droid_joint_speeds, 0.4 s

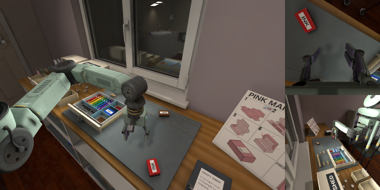R joints -37 100 82 124 78 92 67, 580 -170 99, 0 0 -100, -43 90 0, 75. Torso joints 584. Base. Camera 290 -427 563, 67 51 -54, 61 -79 0

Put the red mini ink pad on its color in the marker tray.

[0.49, -0.09, 0.02, -0.15, 0.09, 0.07, 1.33, 0.38, -0.001, 0.000, 0.000, 0.000]
